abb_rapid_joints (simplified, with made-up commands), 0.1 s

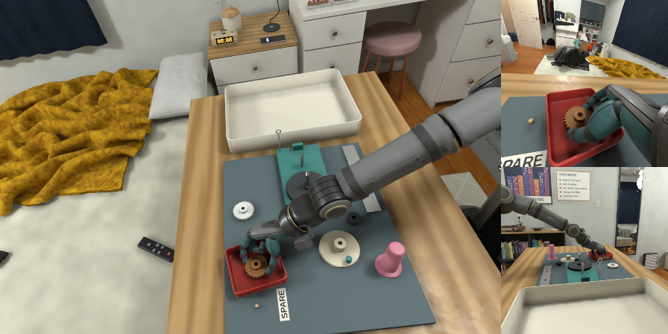R joints -33 76 -30 51 31 10 53, 720 218 28, 31 49 -82, 85 -53 0, 28, tips 13 11 105, 12 66 105, 5 38 53. Torso joints 545. Base. Camera 669 484 634, 6 -66 -75, -99 7 -14
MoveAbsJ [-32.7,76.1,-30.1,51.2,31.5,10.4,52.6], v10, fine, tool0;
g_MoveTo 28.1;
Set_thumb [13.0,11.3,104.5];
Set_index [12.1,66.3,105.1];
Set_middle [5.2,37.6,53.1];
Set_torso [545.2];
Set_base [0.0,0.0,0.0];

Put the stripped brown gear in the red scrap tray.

MoveAbsJ [-32.9,76.4,-30.3,51.0,31.5,10.4,52.8], v20, fine, tool0;
g_MoveTo 13.0;
Set_thumb [13.5,19.8,103.5];
Set_index [13.1,57.8,104.1];
Set_middle [5.2,37.6,53.0];
Set_base [0.1,0.2,0.0];
